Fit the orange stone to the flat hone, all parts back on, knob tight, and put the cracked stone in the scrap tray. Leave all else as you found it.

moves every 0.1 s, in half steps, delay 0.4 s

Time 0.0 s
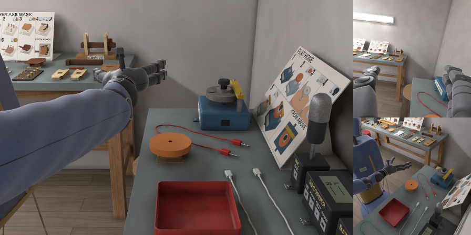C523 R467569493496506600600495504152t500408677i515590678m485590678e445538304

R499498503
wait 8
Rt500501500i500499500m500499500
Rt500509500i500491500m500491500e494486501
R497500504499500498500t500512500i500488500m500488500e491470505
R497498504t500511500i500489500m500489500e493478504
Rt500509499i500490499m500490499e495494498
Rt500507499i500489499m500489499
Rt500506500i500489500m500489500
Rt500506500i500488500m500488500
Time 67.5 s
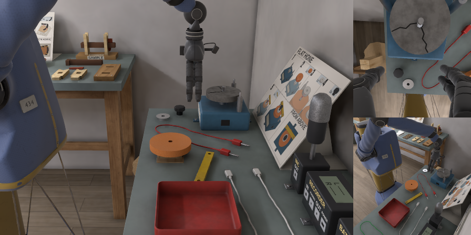C523 R516602559500600500498500400136t500420677i515578678m485578678e449476474

R546480497
R546484497
R546490497
R546502497
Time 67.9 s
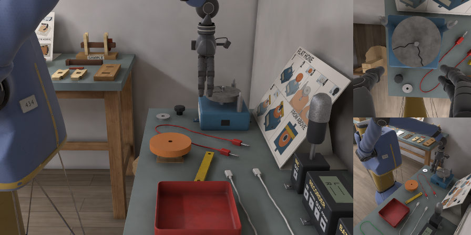C523 R526598558500600500498500400136t500420677i515578678m485578678e450477478

R540514495
R526526498
R510536502
R501534502
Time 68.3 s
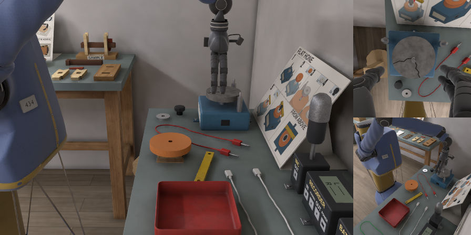C523 R536595557500600500498500400136t500420677i515578678m485578678e451479483

R498526501
R498512501
R496504502
hold
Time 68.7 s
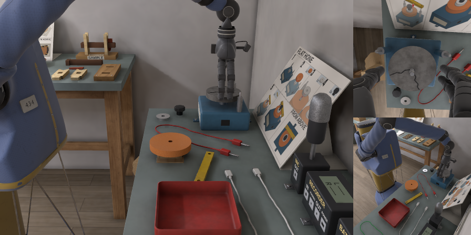C523 R541602556500600500498500400136t500420677i515578678m485578678e455483485

hold
hold
Rt500507500i500495500m500495500
R497498499
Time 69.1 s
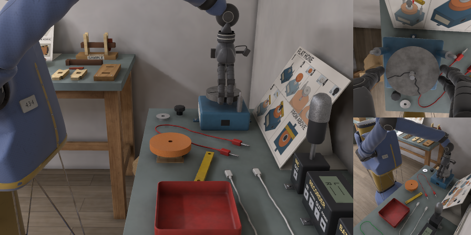C523 R541605556500600500498500400136t500420677i515578678m485578678e457485484

Ri500495500m500495500
Ri500495500m500495500
R498498501t500496500i500495500m500495500
Ri500495500m500495500
Ri500495500m500495500
Ri500494500m500495500
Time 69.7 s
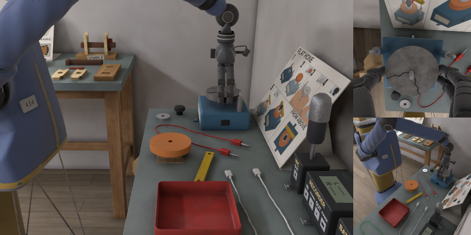C523 R541605556500600500498500400125t500426677i515573678m485573678e457485484

Ri500494500m500495500
Ri500500501m500495500
Rt500507501i500497501m500498501
R499494503t500516501i500491501m500492501
R499480503t500525502i500483501m500485501
R498462501t500530501i500477500m500478500
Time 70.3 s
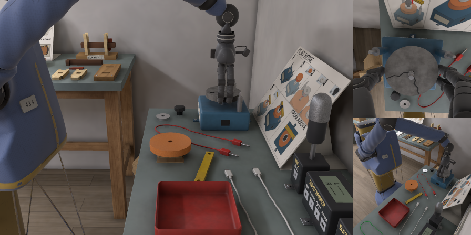C523 R541605556500600500498500400122t500422677i515567678m485566678e457485484

R498448501i500476500m500477500
R497442499t500529500i500475499m500476499
R494438483500502500500
R490442463501504497500
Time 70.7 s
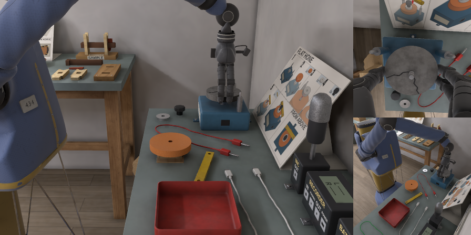C523 R541604556500600500498500400116t500427677i515566678m485564678e457484484

R483452432504508491500
R476464409506510486500
R473472399507512478500e452468372
R471476400510512470500e443472363
